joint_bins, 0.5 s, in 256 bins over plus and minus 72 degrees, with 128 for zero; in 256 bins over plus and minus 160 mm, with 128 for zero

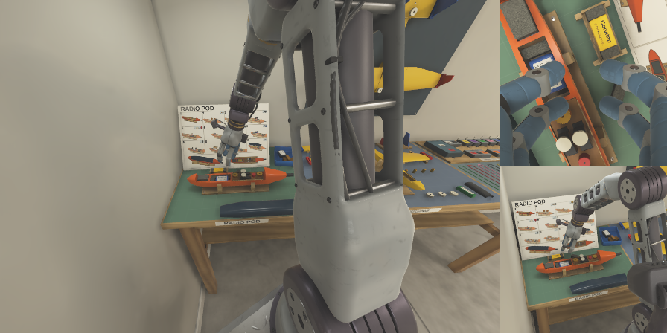R joints 13 21 112 23 40 18, 827 -56 982, 22 21 -95, 68 -74 -1, 29, tips 19 -23 146, 18 22 146, -18 22 146, -18 -23 146. Torso joints 383. Base. Head -30 38. Camera 296 146 1368, 68 -40 -61, -51 -86 0

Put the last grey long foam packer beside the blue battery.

120 159 91 77 174 194 55 128 129 128 128 128 128 128 127 128 128 129 128 128 128 128 128 128 128
